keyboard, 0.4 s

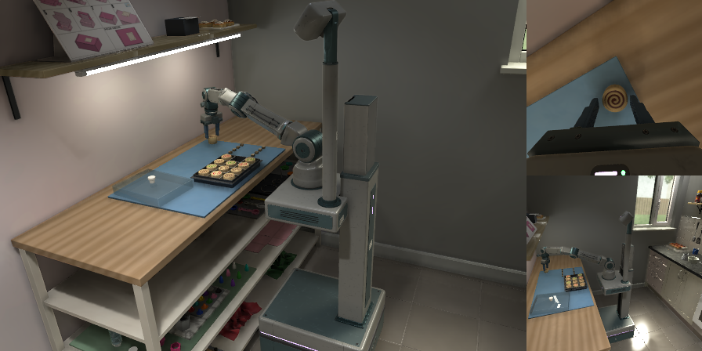R -315 724 2215, -7 99 8, 76 0 65, 57. Base. Camera 781, -2 40 91, 100 6 0

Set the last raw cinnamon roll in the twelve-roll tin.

> f3 x6
